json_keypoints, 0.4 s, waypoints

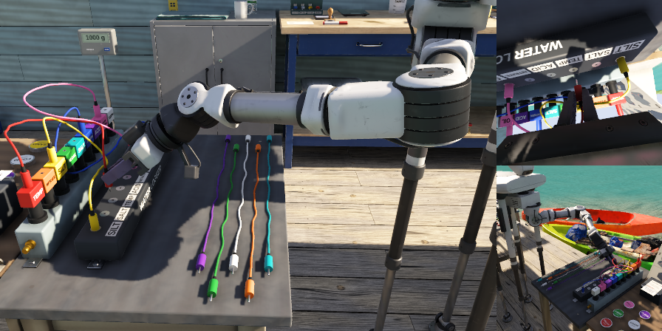R 900 -42 100, 75 -26 -61, 33 94 1, 13. Base. Camera 862 699 479, -26 -85 -46, -95 30 -1
{"arm": {"points": [810.4, -11.5, 172.9, 895.0, -57.6, 99.6, 905.7, -26.9, 99.8]}, "base": [0.0, 0.0, 0.000]}

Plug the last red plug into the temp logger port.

{"arm": {"points": [809.9, -13.1, 156.7, 895.5, -56.3, 83.4, 904.2, -31.3, 83.6]}, "base": [0.2, 0.1, 0.000]}
